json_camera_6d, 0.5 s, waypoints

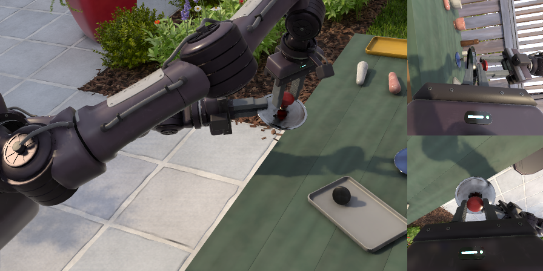R 173 -80 1268, -7 67 74, -83 37 -42, 36. L 128 -65 1305, 99 -11 -10, -14 -66 -73, 8. Camera 1662, -13 -81 -57
{"right": {"position": [0.173, -0.080, 1.268], "rotation": [0.558, 0.644, -0.524, -0.826, 0.375, -0.420], "gripper": 0.036}, "left": {"position": [0.128, -0.065, 1.305], "rotation": [-0.014, -0.740, 0.672, -0.145, -0.664, -0.734], "gripper": 0.008}}

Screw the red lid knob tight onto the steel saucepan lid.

{"right": {"position": [0.172, -0.080, 1.268], "rotation": [0.548, 0.646, -0.531, -0.833, 0.367, -0.414], "gripper": 0.000}, "left": {"position": [0.127, -0.065, 1.305], "rotation": [-0.013, -0.740, 0.672, -0.145, -0.664, -0.734], "gripper": 0.000}}
